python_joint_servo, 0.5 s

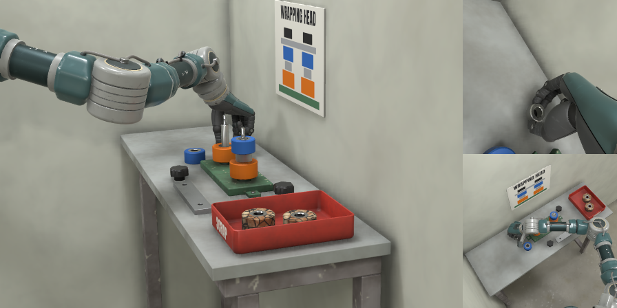R joints 65 52 -70 89 57 -56 29, 643 -233 19, 0 -1 -100, 99 17 0, 26, tips 15 26 125, 24 67 125, 6 67 125, -10 40 65, -21 39 59. Torso joints 634. Base. Camera -349 -1557 455, 58 77 -26, 79 -61 -3
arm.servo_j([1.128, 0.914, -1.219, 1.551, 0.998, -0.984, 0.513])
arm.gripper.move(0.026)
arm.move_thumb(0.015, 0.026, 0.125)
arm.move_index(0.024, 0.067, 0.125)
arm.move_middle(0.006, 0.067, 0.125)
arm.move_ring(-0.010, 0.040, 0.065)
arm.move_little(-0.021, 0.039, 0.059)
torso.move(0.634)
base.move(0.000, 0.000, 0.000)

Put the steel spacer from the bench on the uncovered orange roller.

arm.servo_j([1.211, 1.004, -1.155, 1.651, 1.100, -1.113, 0.473])
arm.gripper.move(0.010)
arm.move_thumb(0.016, 0.040, 0.121)
arm.move_index(0.022, 0.060, 0.123)
arm.move_middle(0.006, 0.059, 0.124)
arm.move_ring(-0.010, 0.040, 0.059)
arm.move_little(-0.020, 0.039, 0.055)
